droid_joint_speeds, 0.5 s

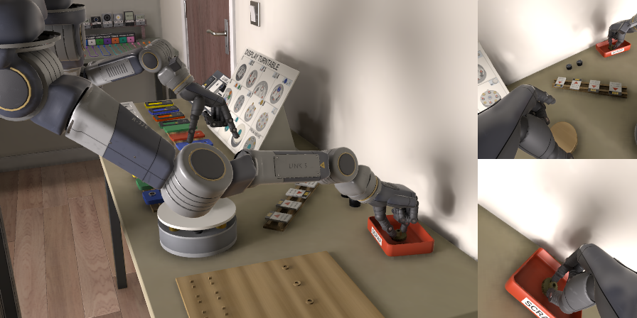R joints 10 60 -66 36 30 -29 30, 757 -107 28, 26 4 -97, 96 14 26, 3, tips 15 33 124, 16 58 126, 6 44 67, -10 41 59, -21 41 54. L joints 88 56 -92 127 49 -68 48, 415 213 152, 3 -34 -94, -100 -10 0, 71, tips 15 12 123, 15 -103 125, 6 -44 75, -10 -41 66, -21 -40 59. Torso joints 588. Base. Camera 269 -1080 596, 15 92 -36, 99 -17 -2

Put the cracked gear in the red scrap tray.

[0.10, 0.06, 0.03, 0.24, 0.01, -0.23, -0.01, 0.74, 0.001, -0.020, 0.000, -0.001, 0.027, 0.001, 0.000, -0.001, 0.010, 0.000, 0.001, 0.005, -0.001, 0.003, 0.006, 0.00, 0.00, 0.00, 0.00, 0.00, 0.00, 0.00, 0.26, 0.000, 0.000, 0.000, 0.000, 0.000, 0.000, 0.000, 0.000, 0.000, 0.000, 0.000, 0.000, 0.000, 0.000, 0.000, 0.000, 0.000, 0.000, 0.000]
